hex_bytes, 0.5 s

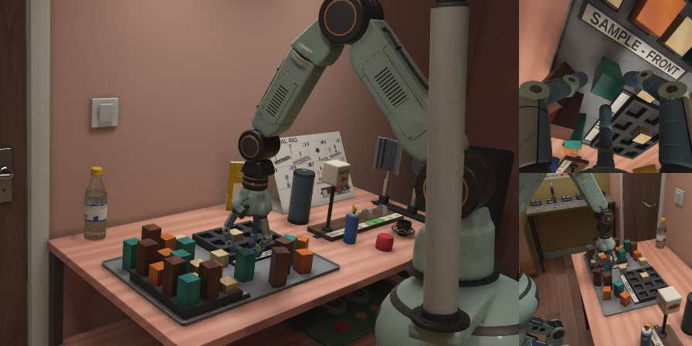R 31 556 1283, 0 100 -1, -68 0 73, 50, tips 0 -33 146, 29 16 146, -29 17 147. Base. Camera 646, 3 28 96, 99 -11 0

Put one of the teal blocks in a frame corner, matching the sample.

8017FB885800800800C2080084D7F97CB7DF8038447DD7FC800800800
